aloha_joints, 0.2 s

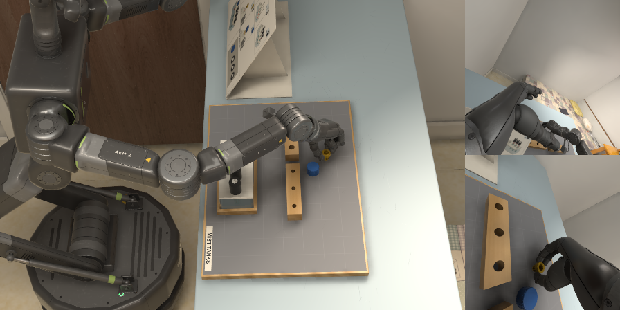R joints 91 22 -80 52 82 -54 -22, 726 -132 43, 15 -14 -98, 67 74 0, 20, tips 15 28 124, 24 63 126, 6 64 125, -10 40 66, -22 39 59. L joints 75 35 -5 97 73 -82 77, 573 215 415, 20 -95 -24, -97 -22 5, 96, tips 15 12 123, 21 -106 124, 4 -106 125, -13 -107 122, -28 -104 102. Torso joints 194. Base. Camera 558 -1422 1637, -4 63 -77, 100 -2 -7
[1.313, 0.611, -0.084, 1.691, 1.271, -1.436, 1.346, 1.00, 0.015, 0.012, 0.123, 0.021, -0.106, 0.124, 0.004, -0.106, 0.125, -0.013, -0.107, 0.122, -0.028, -0.104, 0.102, 1.595, 0.379, -1.389, 0.914, 1.429, -0.935, -0.391, 0.21, 0.015, 0.028, 0.124, 0.024, 0.063, 0.126, 0.006, 0.064, 0.125, -0.010, 0.040, 0.066, -0.022, 0.039, 0.059, 0.194, 0.000, 0.000, 0.000]

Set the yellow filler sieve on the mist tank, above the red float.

[1.313, 0.611, -0.084, 1.690, 1.271, -1.436, 1.346, 1.00, 0.015, 0.012, 0.123, 0.021, -0.106, 0.124, 0.004, -0.106, 0.125, -0.013, -0.107, 0.122, -0.028, -0.104, 0.102, 1.595, 0.379, -1.389, 0.914, 1.429, -0.936, -0.391, 0.13, 0.015, 0.030, 0.124, 0.024, 0.059, 0.125, 0.006, 0.059, 0.125, -0.010, 0.040, 0.066, -0.021, 0.039, 0.059, 0.194, 0.000, 0.000, 0.000]
